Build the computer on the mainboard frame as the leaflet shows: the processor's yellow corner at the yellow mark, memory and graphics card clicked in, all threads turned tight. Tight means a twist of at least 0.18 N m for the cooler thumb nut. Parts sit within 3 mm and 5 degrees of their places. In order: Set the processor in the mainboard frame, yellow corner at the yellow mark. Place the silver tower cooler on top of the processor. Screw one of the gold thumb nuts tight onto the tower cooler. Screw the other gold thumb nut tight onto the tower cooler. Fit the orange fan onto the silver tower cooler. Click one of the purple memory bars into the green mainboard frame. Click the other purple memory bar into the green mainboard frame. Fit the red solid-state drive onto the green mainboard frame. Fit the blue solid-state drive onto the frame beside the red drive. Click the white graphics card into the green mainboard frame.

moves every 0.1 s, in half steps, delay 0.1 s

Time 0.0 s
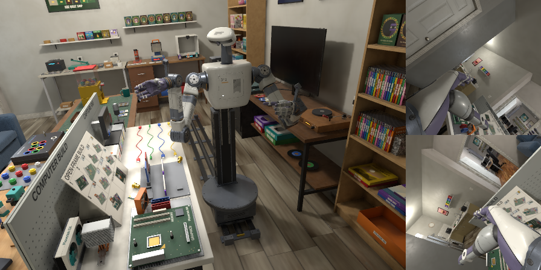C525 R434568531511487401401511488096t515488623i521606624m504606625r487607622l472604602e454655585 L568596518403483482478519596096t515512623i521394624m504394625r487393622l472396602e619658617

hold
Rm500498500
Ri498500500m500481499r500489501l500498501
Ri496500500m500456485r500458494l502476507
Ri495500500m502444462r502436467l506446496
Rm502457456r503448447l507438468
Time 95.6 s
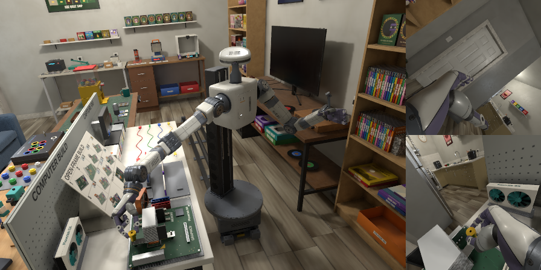C525 R425664412546562436419500441010t515530624i515564626m506545563r490543556l478542551e445645536 L646621538427483433431519570096t515512623i521394624m504394625r487393622l472396602e638683649

R500512500
R500512500
hold
R500502498
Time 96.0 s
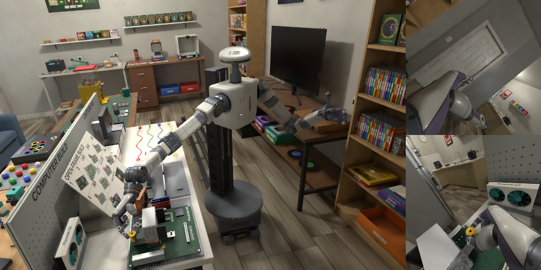C525 R425666412546562436419500441010t516530624i515564626m506545563r490543556l478542551e446645536 L646621538428483433431519570096t515512623i521394624m504394625r487393622l472396602e638683649

hold
hold
R500504500t500518494i503481493
R500510502t500515496i502485495
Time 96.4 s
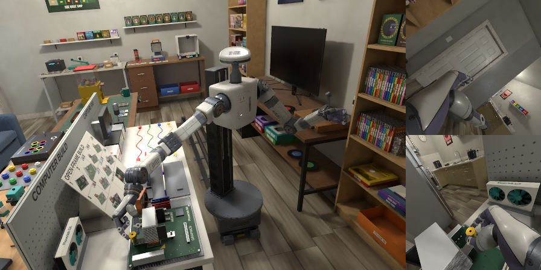C525 R425666412546562436419500441010t516530624i515564626m506545563r490543556l478542551e446645536 L646621538428483433431519570096t515512623i521394624m504394625r487393622l472396602e638683649

R500510502t500505499i501495499
Rt501500500i500502501
Rt501497500i500504500
Rt501496500i500506500
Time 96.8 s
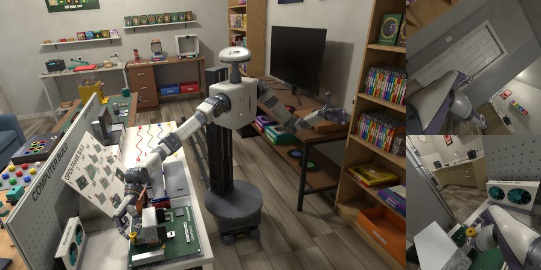C525 R425667412546562436419500441011t515528624i515564626m506545563r490543556l478542551e446646537 L646621538427483433431519570096t515512623i521394624m504394625r487393622l472396602e638683649

Rt500494500i500507500m500499505r500498504l500498504
Ri500505500m500498507r500499503l500499503
Rt500498500i500502500m500498508r500498507l501498506
R500496500m500500506r500499504l501499503
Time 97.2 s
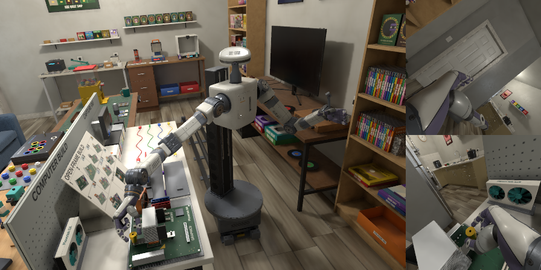C525 R425667412546562436419500441020t516523624i515571626m506543567r490542558l478540553e446646537 L646621538427483433431519570096t515512623i521394624m504394625r487393622l472396602e638683649

R500482500500498502500m500501505r500500504l500500502
R500466500502492508500m500500502r500500502l500500502
R497464505504480524500m500500502r500500502
R492472510505470538500r500500502
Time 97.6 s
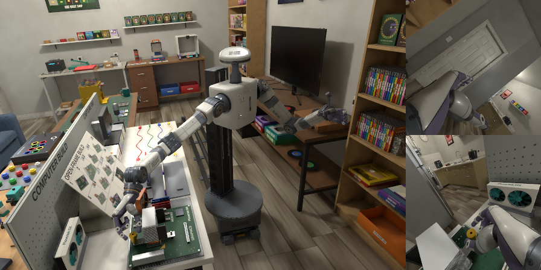C525 R425664412546563437420498440020t516522624i515571626m506543573r490541563l478540557e445644536 L646621538427483433431519570096t515512623i521394624m504394625r487393622l472396602e638683649

R489486513505464546500r500500502l500500502
R487494515503462547500r500499501
R487500515499460548500r500499501
R490506517497460548500
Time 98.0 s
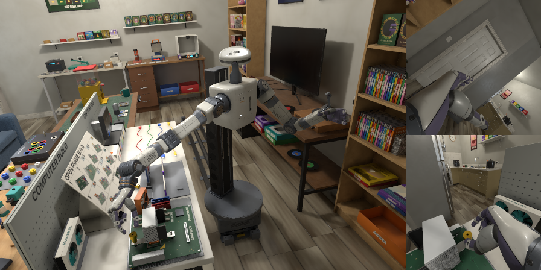C525 R423661415537578451443477421020t516522624i515571626m506543574r490541566l478539559e444640536 L646621538427483433431519570096t515512623i521394624m504394625r487393622l472396602e638683649

R492510516493462547500
R492514516489462546500
R491518515487462546500
R495522512486464543500
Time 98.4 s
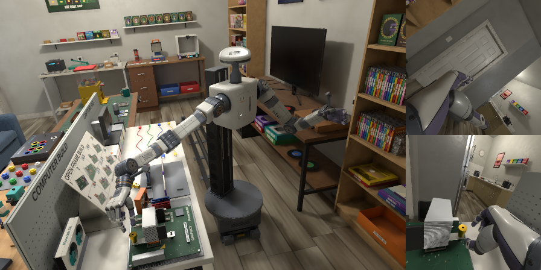C525 R420663419523586454477459412020t516522624i515571626m506543574r490540566l478540559e444644537 L646621538427483433431519570096t515512623i521394624m504394625r487393622l472396602e638683649

R498530507489474531500
R499534504492484518500
R500526502
R500512500
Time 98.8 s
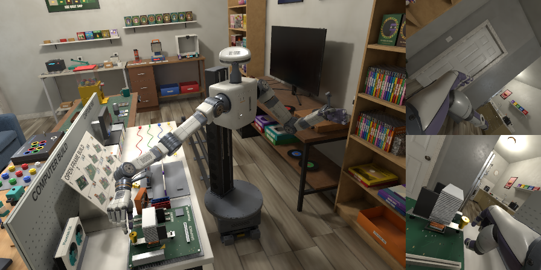C525 R419669420514586451500450413020t516522624i515571626m506543574r490540566l478540559e446647537 L646621538428483433431519570096t515512623i521394624m504394625r487393622l472396602e638683649

hold
hold
hold
R511498495
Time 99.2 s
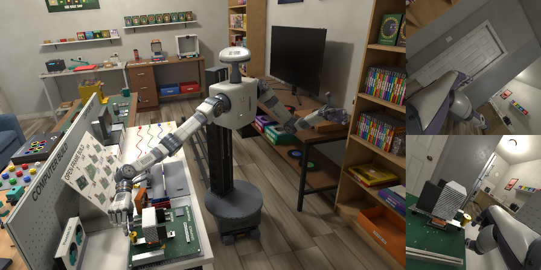C525 R419670420514586451500450413020t516522624i515571626m506543574r490540566l478540559e446647537 L646621538428483433431519570096t515512623i521394624m504394625r487393622l472396602e638683649

R523498494
R530498505
R530500515
R537500509t499500500e486520528
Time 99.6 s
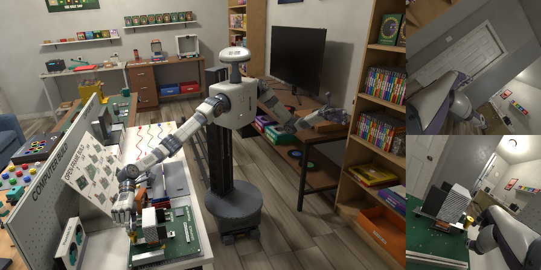C525 R423670421514586450499450413020t516522624i514572625m506543574r490540566l478540559e445651541 L645621538427483433431519570096t515512623i521394624m504394625r487393622l472396602e638683649

R544500493
R535500475
R516500463i500505500
R491502463
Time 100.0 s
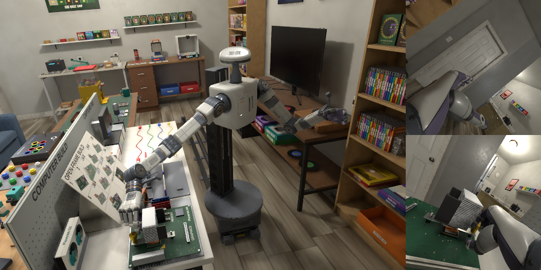C525 R430669417514586451500450413018t515522624i516566625m506543574r490540566l478540559e446650539 L646621538428483433431519570096t515512623i521394624m504394625r487393622l472396602e638683649

R474502471i499508501
R465500490
R461498508i498504501
R469500524i498500500
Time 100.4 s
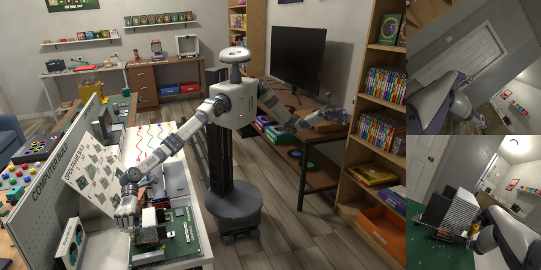C525 R426670414514586451500450413022t515522624i516576626m506543574r490540566l478540559e449645533 L646621538428483433431519570096t515512623i521394624m504394625r487393622l472396602e638683649

R483498533i499496499
R505500536i500493499
R520498530i501490499
R535496516i502488499
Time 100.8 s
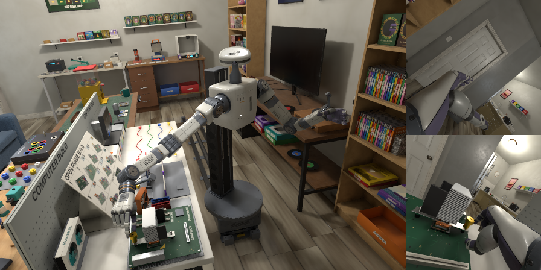C525 R422670420514586451499450413025t515522624i513580626m506543574r490540566l478540559e445648539 L645621538427483433431519570096t515512623i521394624m504394625r487393622l472396602e638683649

R547496497i502487499
R548496476i503486499
R534506461
R498504459
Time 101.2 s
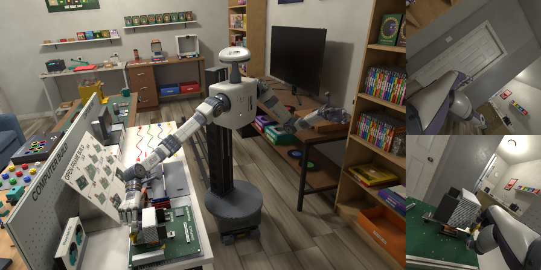C525 R430669417514586450499450413017t515522624i516565624m506543574r490540566l478540559e446650539 L647621538428483433431519570096t515512623i521394624m504394625r487393622l472396602e638683649

R473504474i499504501
R463496493i499506501
R461498509i498505500
R469500524i498500499
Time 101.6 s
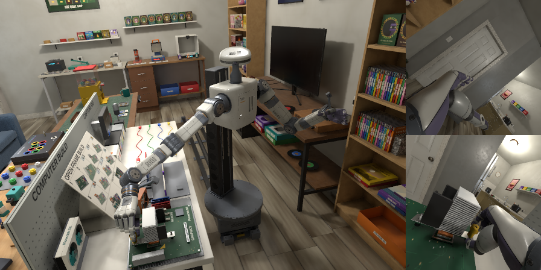C525 R425670414514586451500450413022t515523624i515576626m506543574r490540566l478540559e449644533 L646621538428483433431519570096t515512623i521394624m504394625r487393622l472396602e638683649

R482498535i499496499
R503498538i500493499e467532551
R521498534i501491499
R537496516i502490499
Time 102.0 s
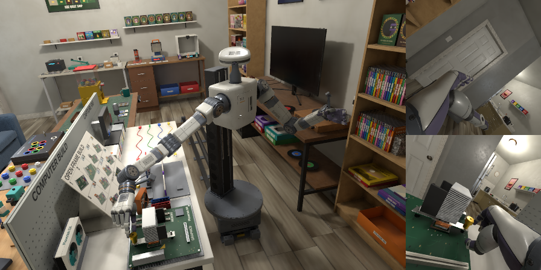C525 R422670421513586450498450413023t515522624i513578626m506543574r490540566l478540559e443649541 L645621538427483433431519570096t515512623i521394624m504394625r487393622l472396602e638683649

R547496497i502489499
R541502476i501494499
R518504463i501499500
R491502465i500503501
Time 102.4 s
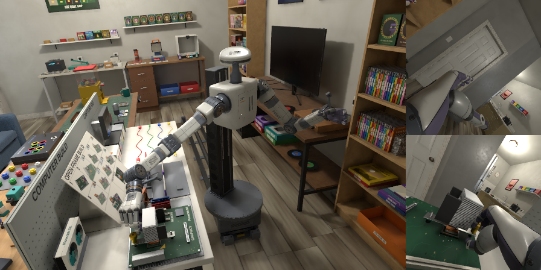C525 R430670417514586451500450413017t515522624i516565624m506543574r490540566l478540559e445649539 L647621538428483433431519570096t515512623i521394624m504394625r487393622l472396602e638683649

R473500476i499506501
R465500490i498508502
R458500506i498506501
R467500525i498501500
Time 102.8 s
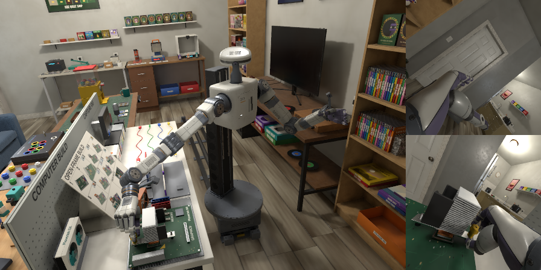C525 R425670414514586451500450413022t515523624i515576626m506543574r490540566l478540559e448644533 L646621538428483433431519570096t515512623i521394624m504394625r487393622l472396602e638683649

R482500537i499497499
R505500538i500494499
R522498532i501492499
R536498514i502490499e483520531
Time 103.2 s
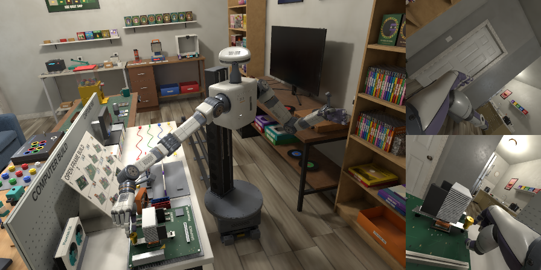C525 R422670421513586450498450413024t515522624i513579626m506543574r490540566l478540559e443649541 L645621538427483433431519570096t515512623i521394624m504394625r487393622l472396602e638683649

R547496497i502488499e493506512
R546498478i502489499e507490486
R530506462i501498500
R497506462i500503501
